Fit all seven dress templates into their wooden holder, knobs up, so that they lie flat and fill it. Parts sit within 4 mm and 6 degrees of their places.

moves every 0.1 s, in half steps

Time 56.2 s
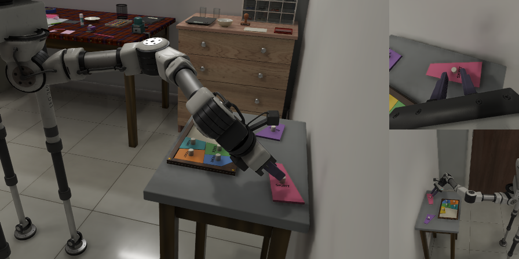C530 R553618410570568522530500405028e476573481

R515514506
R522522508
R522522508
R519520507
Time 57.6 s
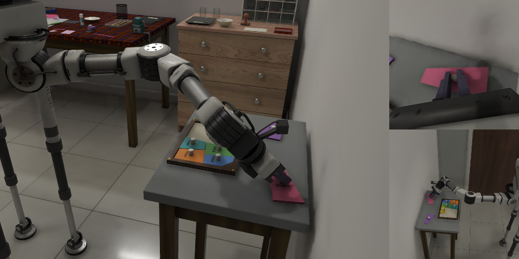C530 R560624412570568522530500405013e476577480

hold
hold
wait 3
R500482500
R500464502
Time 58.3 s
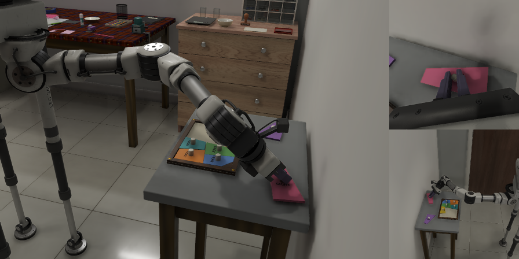C530 R560623412570568522530500405013e476576480

R499450504500506500500
R495450507500514500500
R491464516500526500500
R484484527500534498500
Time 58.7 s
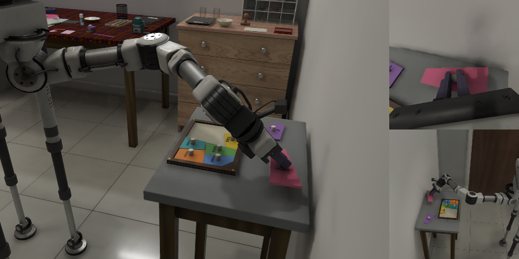C530 R558613415572568512517500401013e476571487

R476496541500538498500
R471498545500538500500
R468500550500538500500
R466500552500538500500
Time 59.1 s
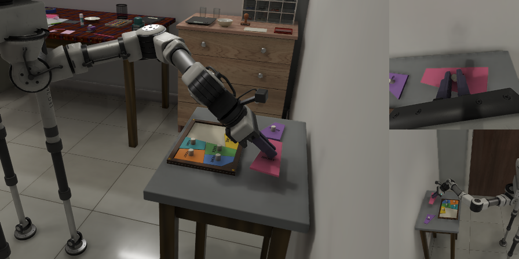C530 R552613425574567492489500401013e471570509

R467500554500538500500
R467500554500538500500e453498595
R468500552500538498500
R468500552500540498500
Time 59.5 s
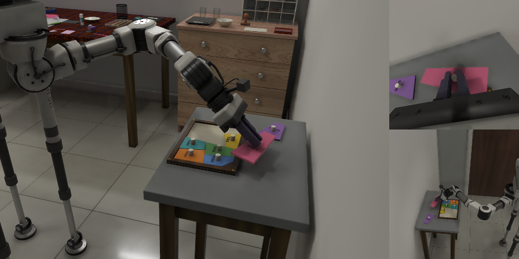C530 R545613436569567472462501408013e462570530

R466500552500540500500
R465500555500538500500
R464500553500538500500
R467502554500540500500
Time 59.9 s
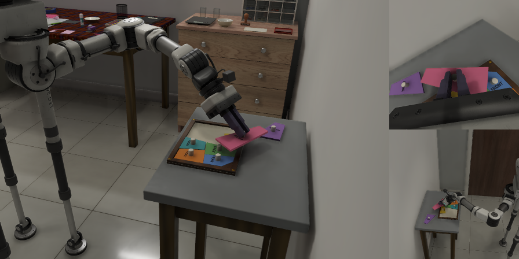C530 R539614446560567456440501420013e450572546

R466502552500540500500
R466500552500540500500
R466498552500540498500
R465500555500540498500
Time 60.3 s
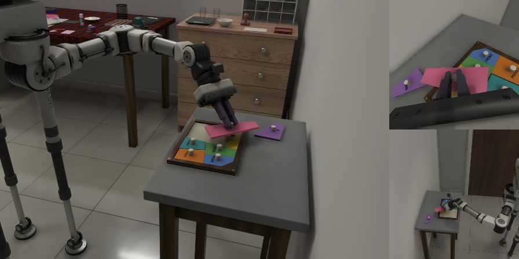C530 R531614459544566439418502443013e439580556

R464500553500540498500
R464500551500540500500
R468502548500540500500
R473508541500540500500
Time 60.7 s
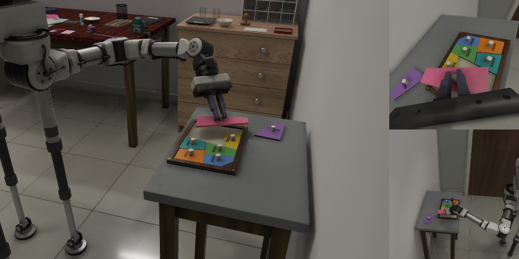C530 R525614469528566430407502465013e433592560

R481518530500536500500
R489526518500528500500
R493526507500516500500
R496520503
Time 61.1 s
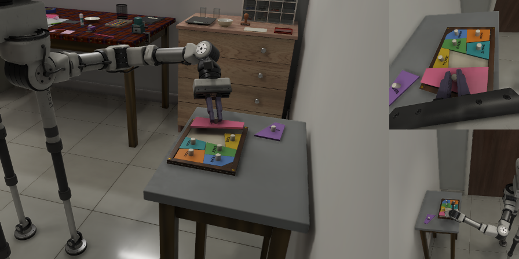C530 R521619473513565425401502484013e434598559

R500510500502502500500
hold
R500502500
hold
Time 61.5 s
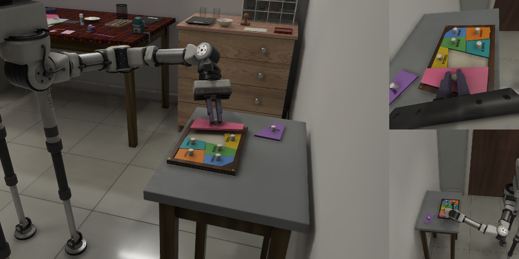C530 R522620474513566426401503485013e435598559

hold
R500498500
hold
R500500500
R500504500
R500508500
R500508500
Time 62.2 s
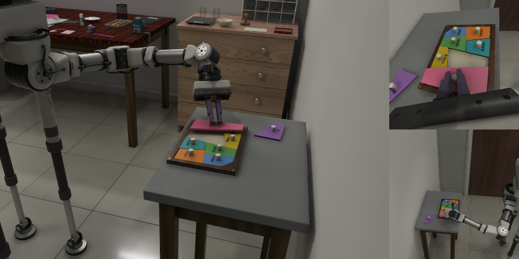C530 R522620474513566426401503485013e435599559

R500508500
R500506502
R499504504
R497502505
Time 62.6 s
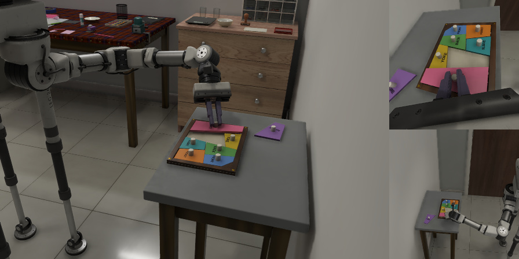C530 R522622474513566426401503485013e434600559

R497502505
R498502502502500502500
R498504502505500503500
R500504502505500503500
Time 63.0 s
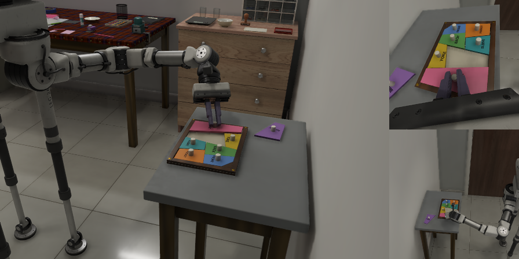C530 R521623474513567427401502485013e434599559

R500506500505500503500
hold
R500502500
hold
hold
R500500500
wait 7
R500500500500500500515
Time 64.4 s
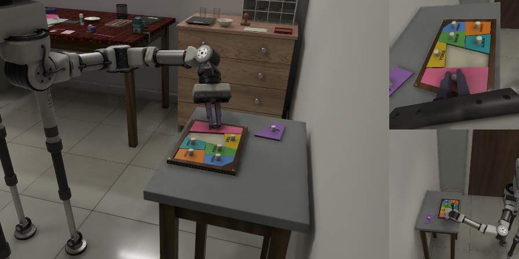C530 R521623474512569428401501485013e435598558

hold
hold
hold
hold
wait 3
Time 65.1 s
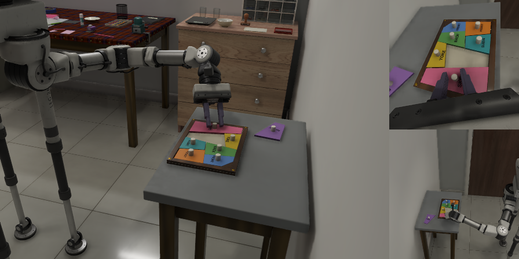C530 R521623474512569428401501485028e435598558

R500490500
R500478500
R506468501500496500500
R517468503500492500500
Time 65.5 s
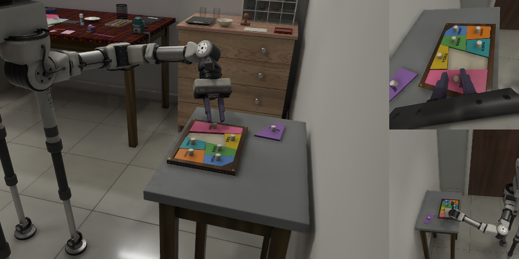C530 R522618474513569429402501483028e435596559

R540478507500484500500
R564490509500474500500
R585500512502468500500
R596502514500464500500
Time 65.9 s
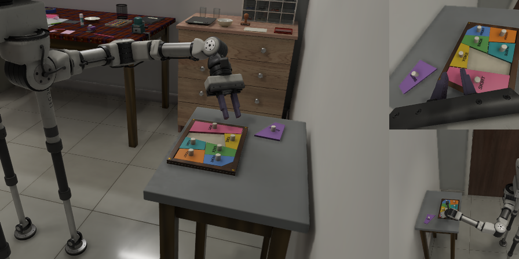C530 R537616476526569433407501465028e439592556

R602502515500464500500
R600502517500464500500
R594506514500466500500
R582508515500468500500
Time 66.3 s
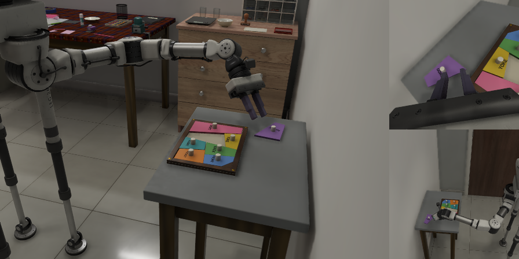C530 R557617479542569441418500443028e448588549

R557510511502476500500
R532508507502484498500
R513504502
R504502501
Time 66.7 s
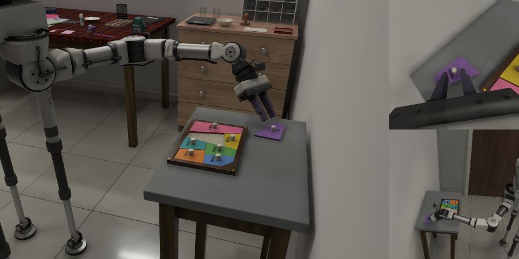C530 R563618480548569445424501435028e451587547

hold
hold
R503508495
R510516488
R515522483500498502500
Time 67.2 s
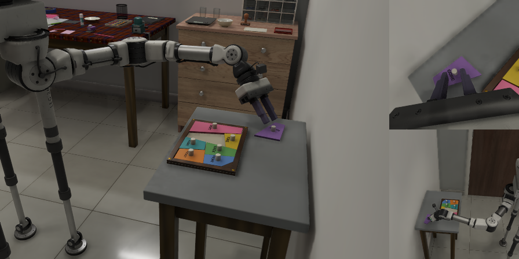C530 R564620479548569445424501435028e452588546

R515522481
R513518484
R510514488
R505510495
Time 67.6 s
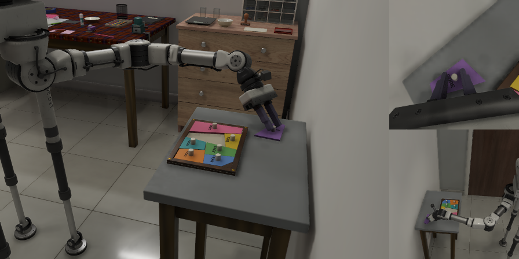C530 R567624476548569446424501434028e455589542

R502506500
hold
hold
R500500498500500500472
hold
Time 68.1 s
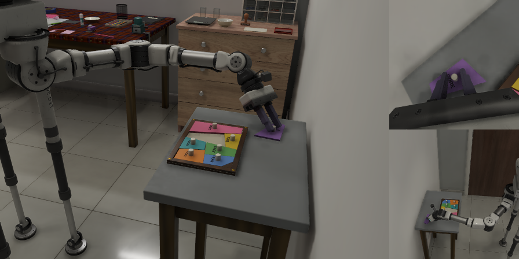C530 R567624476548569446425501434028e455589542

hold
hold
hold
hold
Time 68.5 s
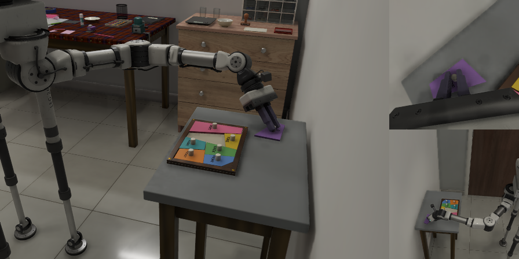C530 R567624476548569446425501434013e455589542

hold
hold
R500482502
R500464500
R498450500500494500500
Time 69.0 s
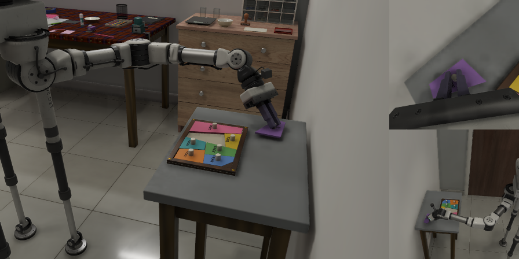C530 R567621476548569446425501434012e455588542

R496450499500486500500
R487466498498474498500
R481486495498466500500
R472498493500462500500
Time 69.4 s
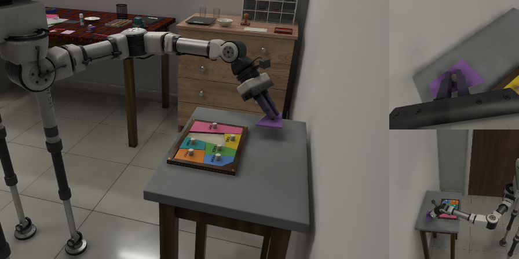C530 R564614475556569454437500423012e451579545

R468498491500460500500
R462500490498460500500
R462500490498460500500
R462500490498460500500
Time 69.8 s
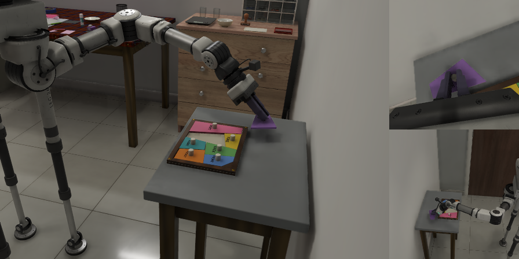C530 R557614473567568471461500408012e447564547

R462498490498460500500
R462500490498460500500
R462500490498460500500
R460500491498460500500e516512489
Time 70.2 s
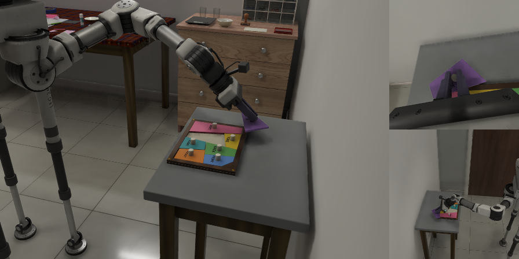C530 R549614471573568490488498401012e447558544

R460498489500460500500e522522488
R460500489500460500500e525506478
R460500489500460500500e525488467
R460500491498462500500e526486463
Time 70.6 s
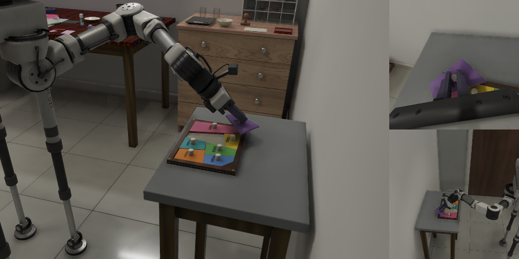C530 R541614469573568508514498401012e451560540

R460500489498462500500
R460500491500460500500
R460500489500460500500
R460500489500462500500
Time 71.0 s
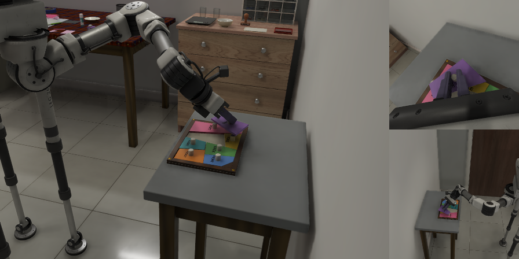C530 R531614467567568530544496410012e457557531

R460500489500462500500
R460500489500460500500
R460500489500460500500e523488447
R464502490500462500500e520488450
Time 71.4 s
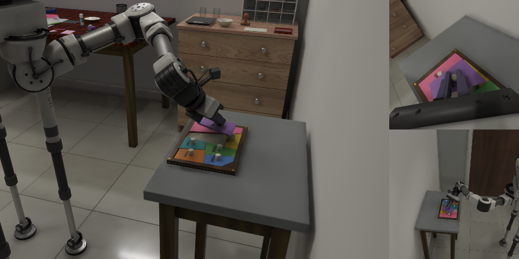C530 R523614464556568548568496427012e463556521

R468506491500462498500
R477516494500466498500
R485524496500472500500e517508467
R492524499500484500500e510502476
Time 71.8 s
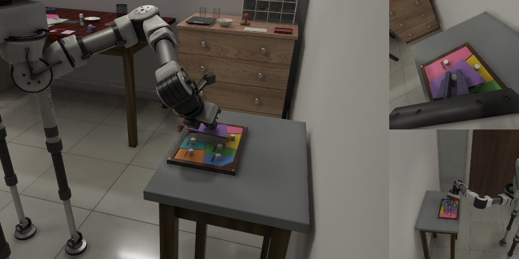C530 R517617463543568560584495446012e467557513

R498518498500494500500
R498512498
hold
R500500500
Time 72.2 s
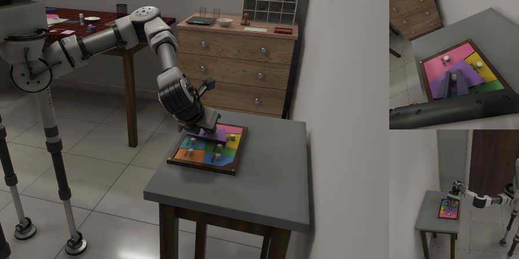C530 R517620463541568561585495448012e467558512

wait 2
R500500500
R500502500
R500506500
R500508500
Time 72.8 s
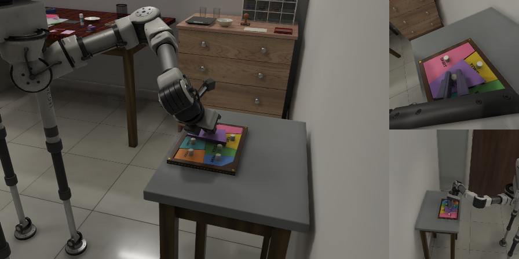C530 R517621463541568561585495448012e467558512

R500508500
R500508500
R498506500
R494502501
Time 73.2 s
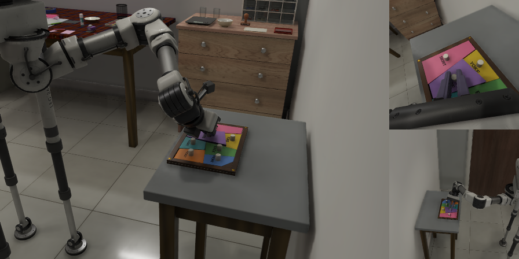C530 R517622463541568561585495448012e468559512

R494500501
R496500499500500502500
R498504498501500504500
R500506500499500506500
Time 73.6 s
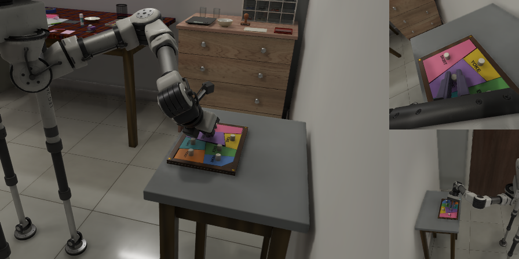C530 R516623463540568561585496448012e468559512

R500506500499498506500
R500504500501500504500
R500504500500500502500
hold
hold
R500500500500500500500
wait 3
R500500500500500500516
hold
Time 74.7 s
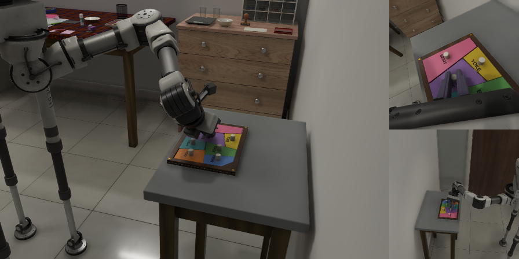C530 R516623463538569561585499448012e468560512

hold
hold
hold
hold
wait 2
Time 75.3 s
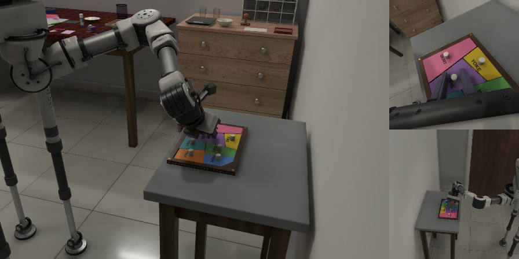C530 R516623463538569561585499448028e468560512

R500492500
R500480498
R494462489
R486448478500500500540
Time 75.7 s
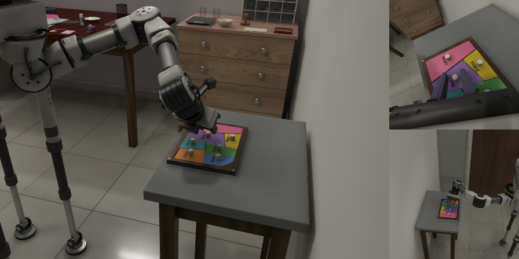C530 R515618461538570561585499448028e468558511

R478436465500500500540
R474432456500500500540
R474434454500500500540
R474442456500500500540
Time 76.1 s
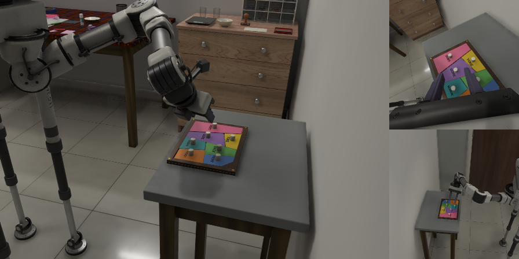C530 R510604452538570561585498448052e467551506

R480456465500500500540
R486472476500500500540
R494486489500500502540
R499496496500500502532
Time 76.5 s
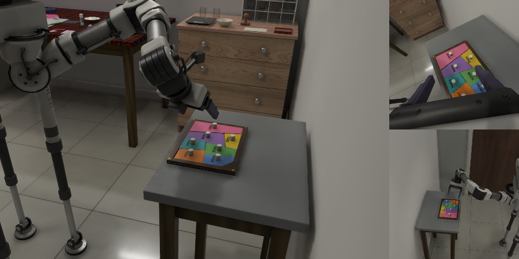C530 R507598448538570561585499448100e466547501

R500500500
hold
hold
hold
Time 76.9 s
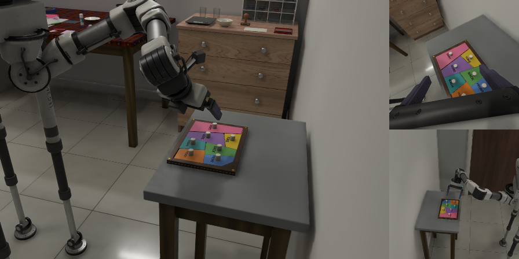C530 R507598448538570561585499448110e466547501

hold
hold
hold
hold
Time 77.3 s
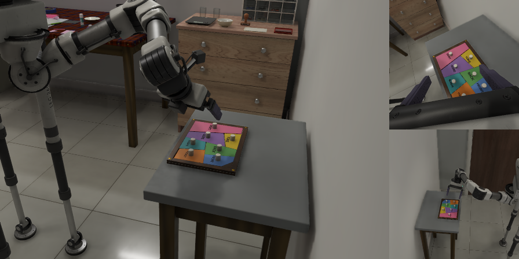C530 R507598448538570561585499448110e466547501

done
